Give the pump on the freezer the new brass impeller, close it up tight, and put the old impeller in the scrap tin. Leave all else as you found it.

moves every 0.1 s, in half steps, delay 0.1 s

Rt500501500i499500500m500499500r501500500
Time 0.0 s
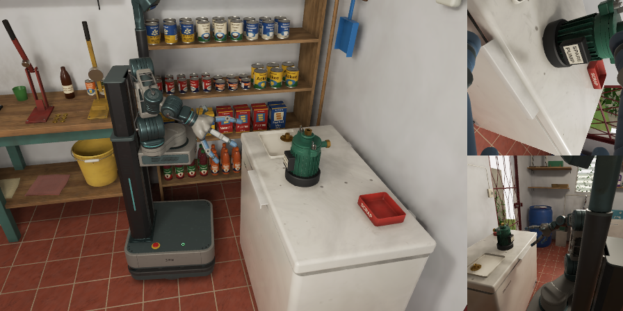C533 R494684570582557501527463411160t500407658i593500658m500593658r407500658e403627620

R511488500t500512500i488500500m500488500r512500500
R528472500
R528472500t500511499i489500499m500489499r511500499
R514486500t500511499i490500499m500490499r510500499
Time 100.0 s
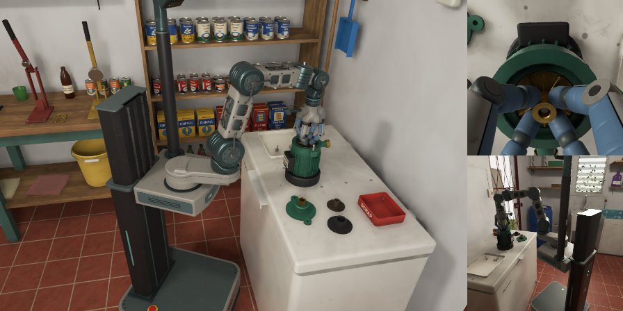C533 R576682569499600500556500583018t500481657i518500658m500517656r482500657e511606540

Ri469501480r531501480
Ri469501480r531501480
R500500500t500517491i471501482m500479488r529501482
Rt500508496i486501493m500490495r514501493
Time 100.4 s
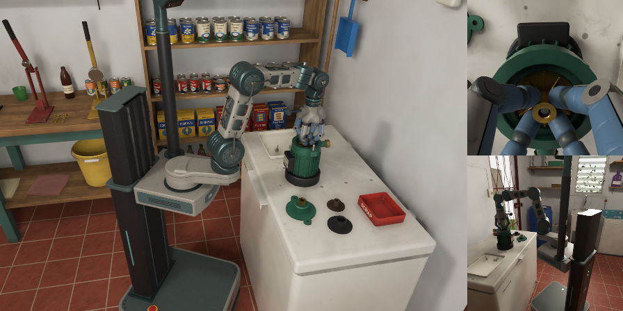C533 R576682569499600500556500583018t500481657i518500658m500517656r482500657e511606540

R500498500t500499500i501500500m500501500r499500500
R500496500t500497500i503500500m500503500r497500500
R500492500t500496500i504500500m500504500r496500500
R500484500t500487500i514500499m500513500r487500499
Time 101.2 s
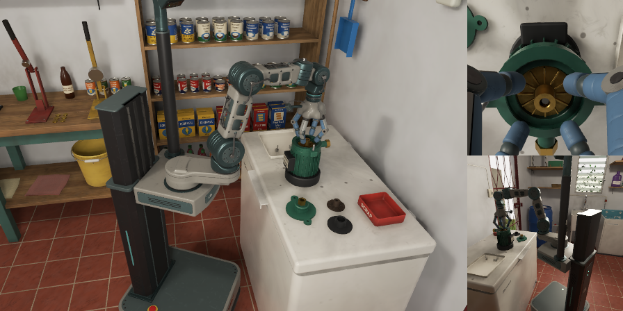C533 R576675568499600500556500583062t500458657i541500658m500540657r459500657e510606540

R507470473503500494500
R510476448504500487500
R518484427506500477500
R519488411507500470500
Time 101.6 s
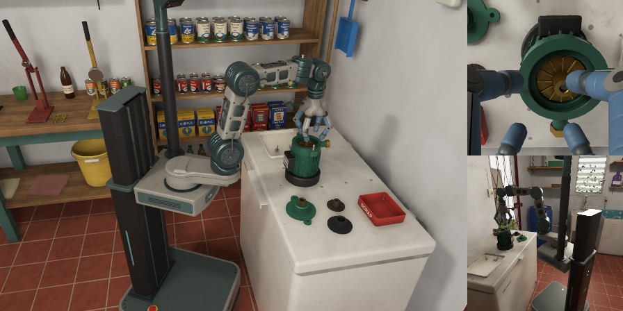C533 R579670559509600503556492582065t500458657i542500658m500542657r458500657e504604533

R521490407505500468500
R521500413502500470500
R518512424497500477500
R519534428495502486500
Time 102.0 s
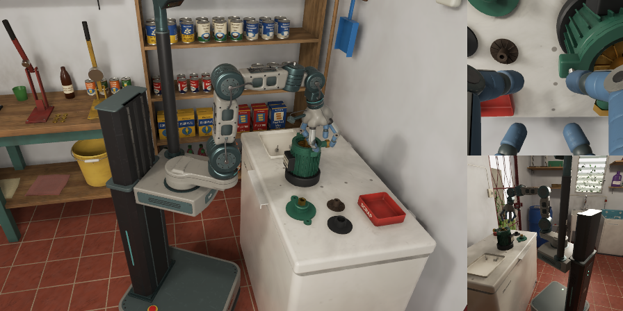C533 R584670540530595506553479582065t500458657i542500658m500542657r458500657e494603524

R521556427494502491500
R522570425493502496500
R521572424493502499500
R521572424493502501500
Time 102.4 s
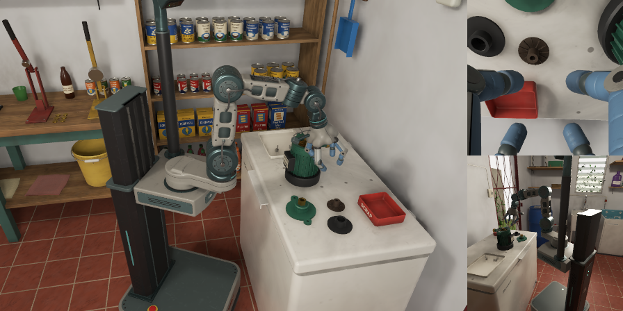C533 R588684524533594501553481583065t500458657i542500658m500542657r458500657e497604520

R521574424494502506500
R522574425496500513500
R524572424497500517500
R522568428497500517500
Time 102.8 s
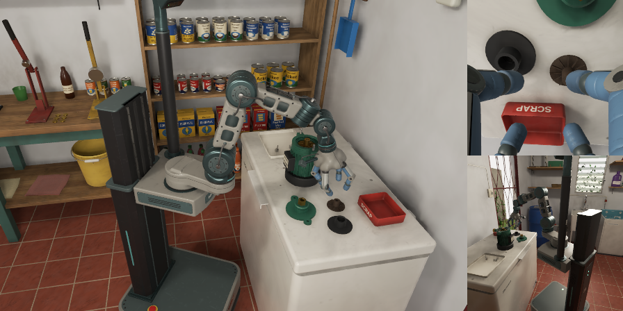C533 R593699508525597498554488583065t500458657i542500658m500542657r458500657e511607515

R519562434498502516500
R515548449500502511500
R510534465499500507500
R504518482
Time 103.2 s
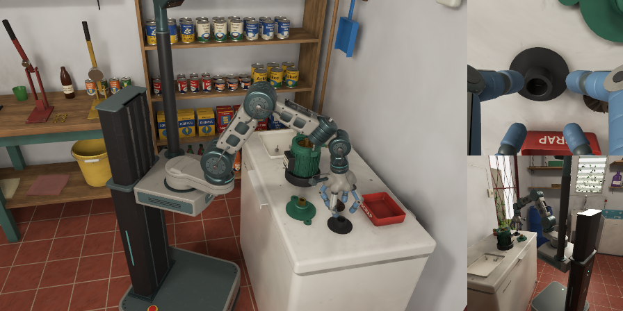C533 R596710496516599497555493583065t500458657i542500658m500542657r458500657e522613510

R501504496500500500500
hold
hold
R503518500500500506500t500502500i497500500m500498500r502500500
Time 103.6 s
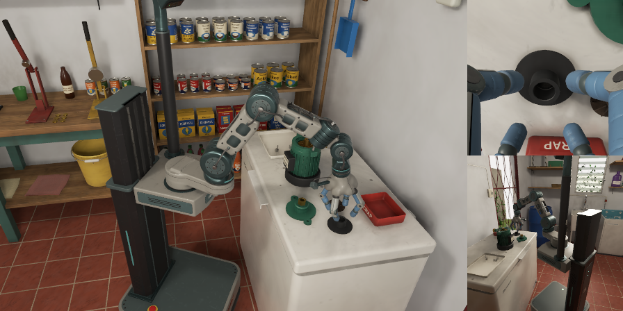C533 R596711496516599497556493583065t500458657i542500658m500542657r458500657e523614509

R507534499501500513500t500504500i494500500m500496500r505500500
R511540497503500517500t500504500
R509536497504500518500t500504500i494500500m500496500r505500500
R507532499504500516500t500504500i494500500m500496500r505500500
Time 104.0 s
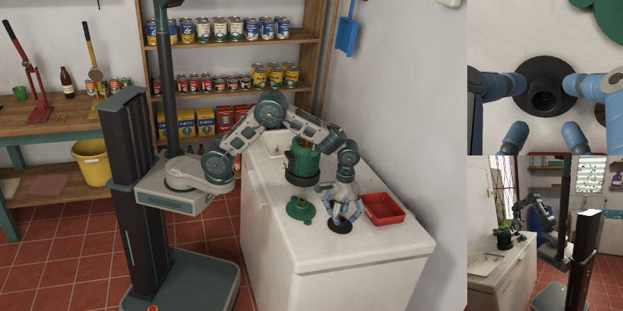C533 R598718495504600499556498583057t500462657i536500658m500538657r463500657e532620508

R504526499503500511500t500504500i494500500m500496500r505500500
R501518499t500504500i494500500m500496500r505500500
R501510499t500504500i494500500m500496500r505500500
Rt500504500i494500500m500496500r505500500
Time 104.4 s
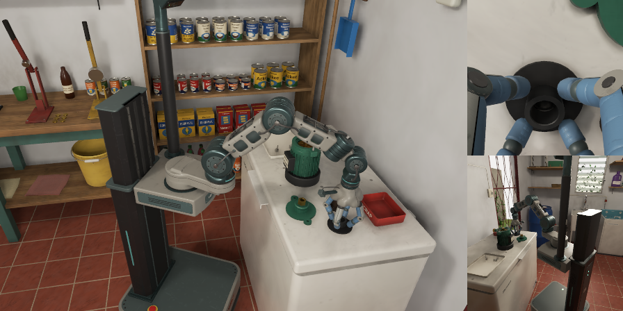C533 R598723495499600500556500583047t500467657i529500658m500533657r469500657e536625508

R500502500t500504500i494500499m500496500r505500500
Rt500504500i494500499m500496500r505500500
R500500500t500504501i499500500m500496501r499500500
Rt500504501m500496501r500500499
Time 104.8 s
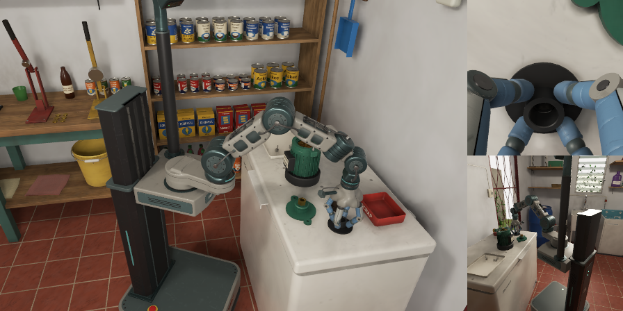C533 R598723495499600500556500583038t500472657i526500658m500529657r471500658e536624508

Rt500499500m500496500
Rt500504498i494500498m500495498r507500498
Rt500512494i482500492m500484492r518500493
R500498500t500519491i472500485m500474486r528500487
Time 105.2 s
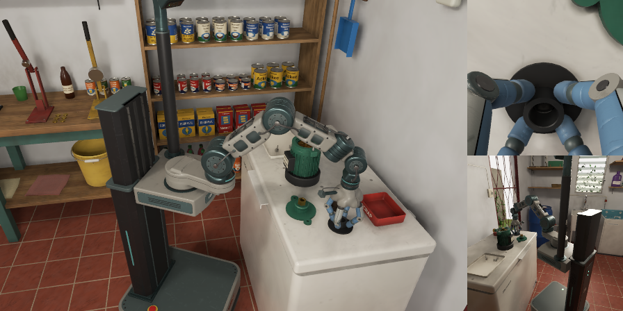C533 R598723495499600500556500583034t500473657i525500658m500526657r472500657e536625508

R500490500t500521490i469500482m500471484r530500484
R499476501t500517492i474500486m500476487r526500487
R499460507500500497500r525500488
R494448517500500494500
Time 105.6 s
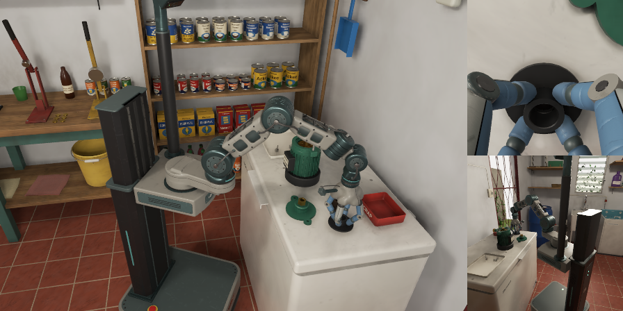C533 R598718496500600500556500583032t500474657i524500657m500526657r472500657e534622508

R487438535497500486500
R482434551496500476500t500518492i473500485m500474486r527500486
R478432558496500470500t500519491i470500483m500472484r529500484
R477432559498500469500
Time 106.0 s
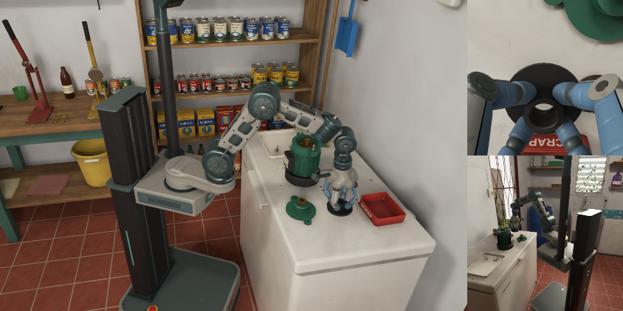C533 R595705505516599498555493583032t500474657i524500657m500526657r473500657e519611514

R475428563500500472500r529500485
R477424568502500476500
R478422569506498486500t500514494i478500489m500479490r522500490
R478422569507498496500t500515494i476500488m500477489r524500489
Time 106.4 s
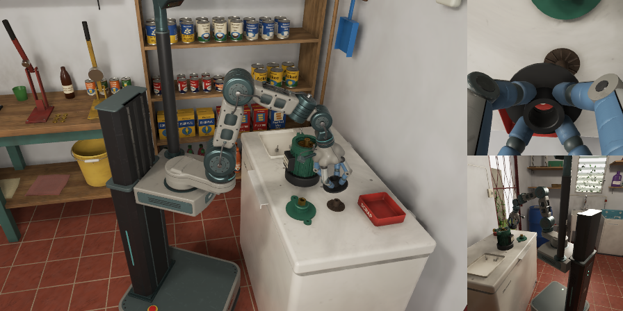C533 R591688519534594499553482583032t500474657i524500657m500526657r473500657e500604519

R479424568507498501500t500517492i473500485m500474487r527500487
R479424570506498503500t500519491i470500483m500472485r529500485
R481432566506500503500m500472484
R481444563506500506500
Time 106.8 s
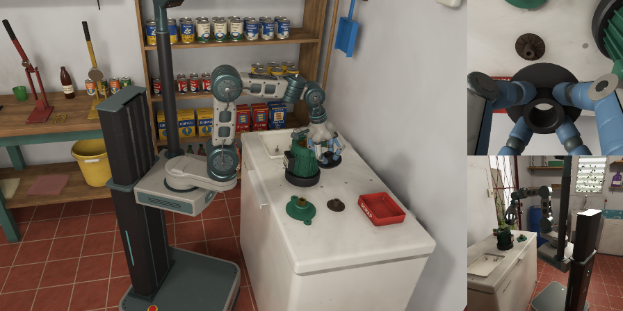C533 R586673534533594503553478582032t500474657i524500657m500526657r473500657e493603522

R481466569505498514500
R478484580504498521500
R478496586500500528500
R478500589497500531500
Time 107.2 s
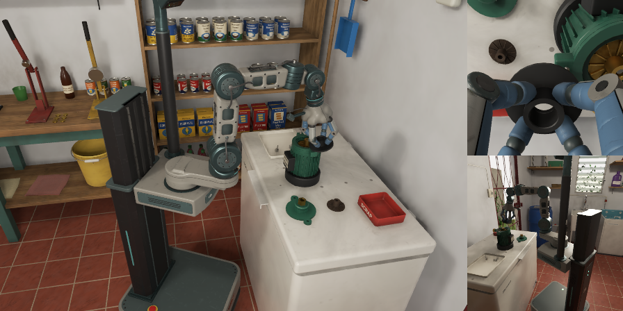C533 R581668550520598505555484582032t500474657i524500657m500526657r473500657e498604528

R478502583495498530500
R479504573494498525500
R484512555494500517500
R490522538497500511500
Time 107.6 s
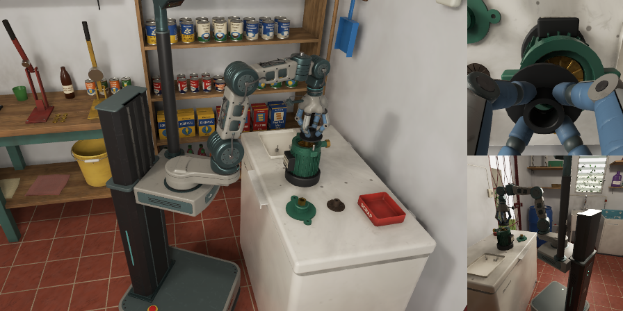C533 R576669566502600501556498583032t500474657i524500657m500526657r473500657e508605538

R493524521
R497522508500500503500
hold
R501504501
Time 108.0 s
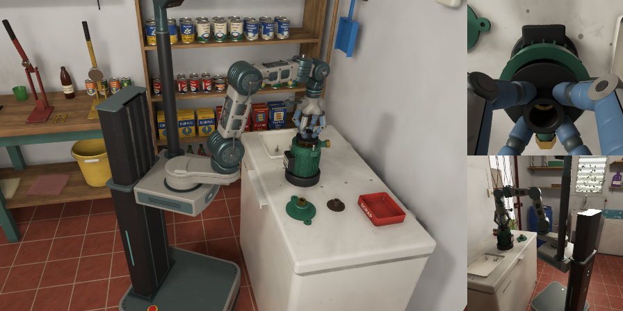C533 R575673569499600500556501583032t500474657i524500657m500526657r473500657e510606540

hold
hold
hold
R500502500
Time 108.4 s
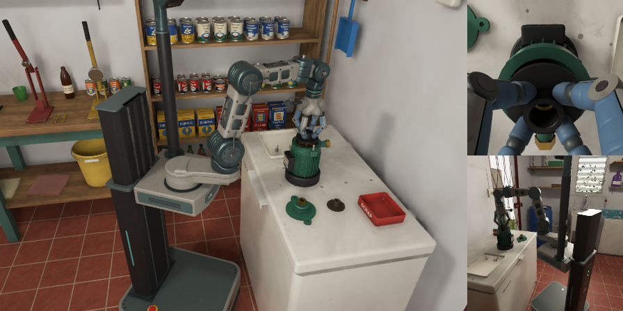C533 R575673569499600500556500583032t500474657i524500657m500526657r473500657e510606540

R499506499
R499508499
R500510500
R500512500
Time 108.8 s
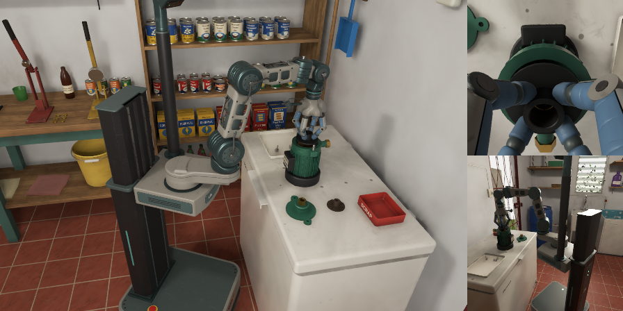C533 R575675569499600500556500583032t500474657i524500657m500526657r473500657e510606540

R500512500
R500510500
R499510501
R499510501
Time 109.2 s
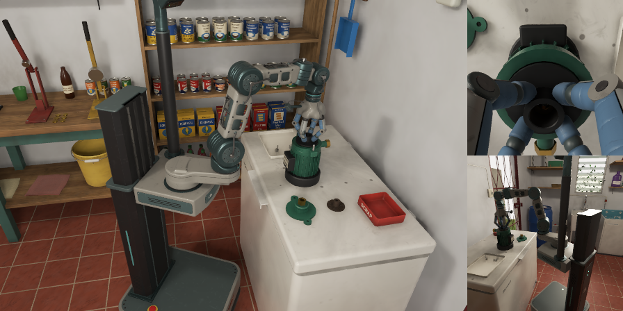C533 R575678569499600500556500583032t500474657i524500657m500526657r473500657e510606540

R499510499i470499483r529499485
R500508497i470499483r529499485
Ri470499483r529499485
R500500500i470499483r529499485
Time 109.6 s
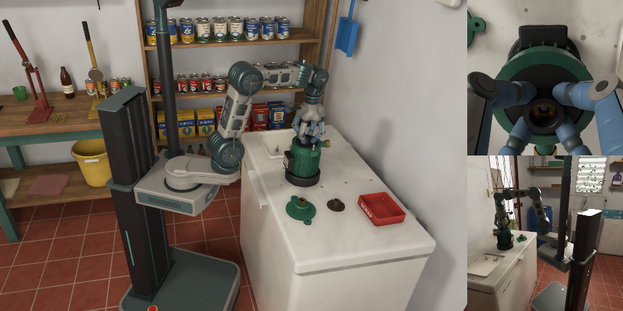C533 R575679569499600500556500583032t500474657i524500657m500526657r473500657e510606540

Ri470499483r529499485
Rt500516493i474499486m500475487r525499488
Rt500507497i489499495m500489495r511499495
R500498500t500499500i501500500m500501500r499500500
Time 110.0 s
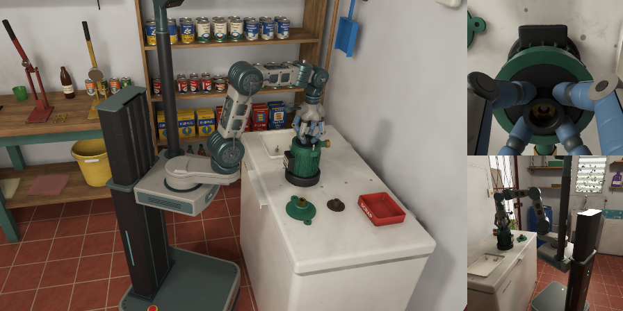C533 R575679569499600500556500583033t500474657i524500657m500526657r472500657e510606540

R500494500t500497500i503500500m500503500r497500500
R500490500t500496500i504500500m500504500r496500500
R500484500t500486500i517500500m500514500r486500500
R500478500t500479500i523500500m500521500r480500500
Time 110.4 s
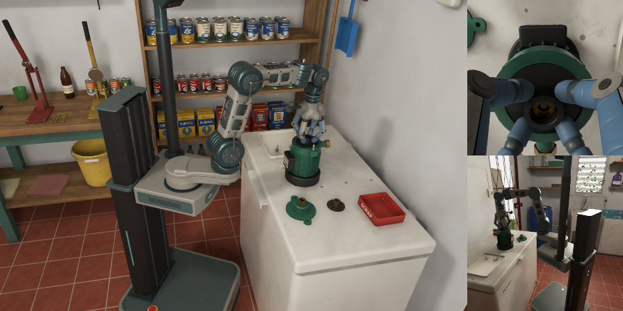C533 R575677569499600500556500583045t500467657i531500658m500532657r466500657e510606540

R499472499t500483500r484500500
R500468497t500491500m500510500
R497470489500500497500i504500500
R493476476501500493500
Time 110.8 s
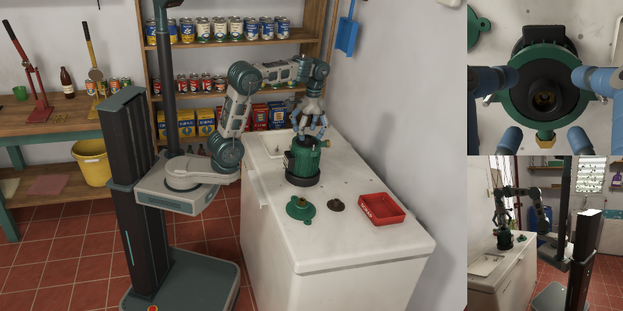C533 R575671568500600501556500583079t500451657i549500658m500549657r451500657e509605539

R488488453504500487500
R484502432506500483500
R478510415506500475500
R476512406506500469500
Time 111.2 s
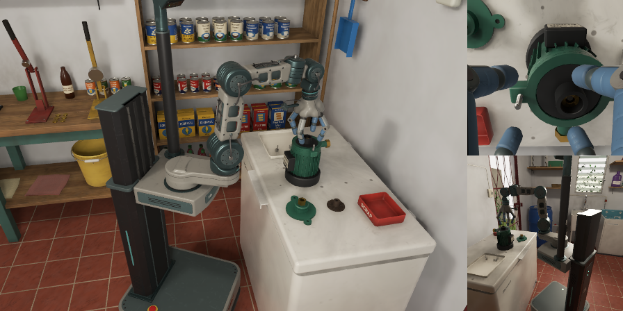C533 R572671555513599504555489583079t500451657i550500658m500549657r450500657e495603529

R476512406503500472500
R480516411500500477500
R484528426499502487500
R487542443496502496500
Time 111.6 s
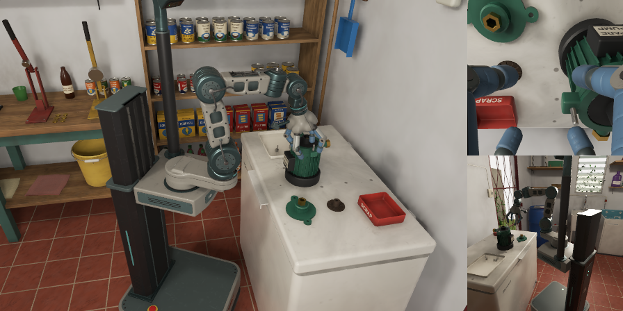C533 R568675536530595506553479582079t500451657i550500658m500549657r450500657e478604519

R491562450494502503500
R492580452496500507500
R491588450497500511500
R489588452497500514500
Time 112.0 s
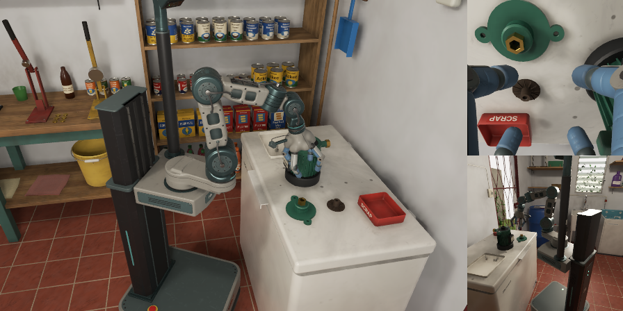C533 R566691525525597503554483583079t500451657i550500658m500549657r450500657e482604517

R491582456496502513500
R492574460497502511500
R493554470497500508500
R495536480
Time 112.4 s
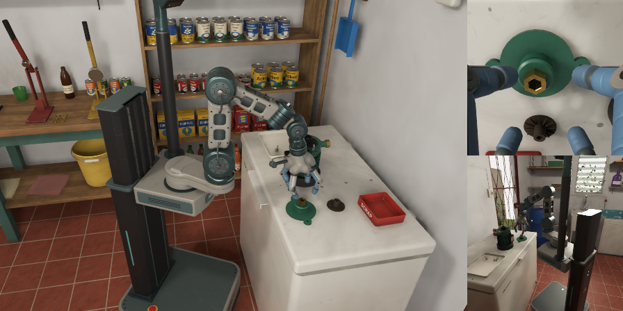C533 R564706517517599501555490583079t500451657i550500658m500549657r450500657e492603516

R496518490499500501500
R499506496
hold
hold
